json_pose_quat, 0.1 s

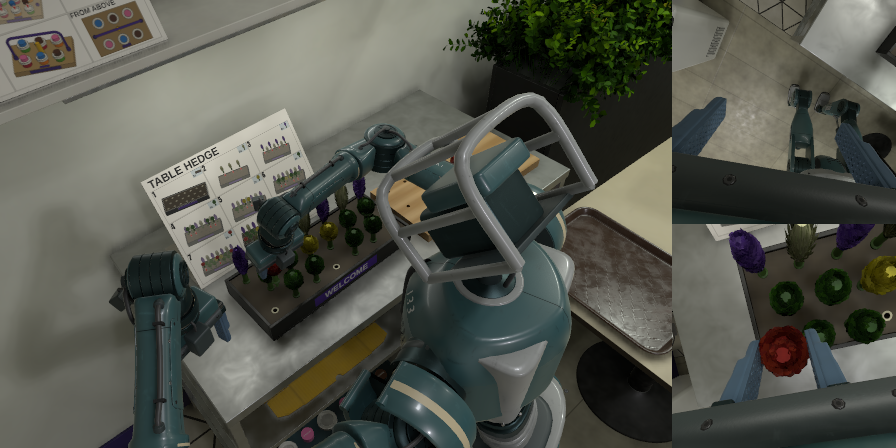R 474 -4 1034, 32 -11 -94, -29 -96 1, 42. L 361 298 1183, 1 0 -100, 0 -100 0, 110. Base. Camera -81 519 1897, 41 -57 -71, -84 -53 -6
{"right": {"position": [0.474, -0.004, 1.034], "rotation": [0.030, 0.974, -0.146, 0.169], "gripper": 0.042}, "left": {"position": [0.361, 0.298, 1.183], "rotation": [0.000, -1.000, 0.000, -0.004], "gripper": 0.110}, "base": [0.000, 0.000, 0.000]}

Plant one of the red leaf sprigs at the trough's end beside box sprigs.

{"right": {"position": [0.475, 0.016, 0.997], "rotation": [0.026, 0.974, -0.143, 0.174], "gripper": 0.032}, "left": {"position": [0.361, 0.297, 1.183]}}
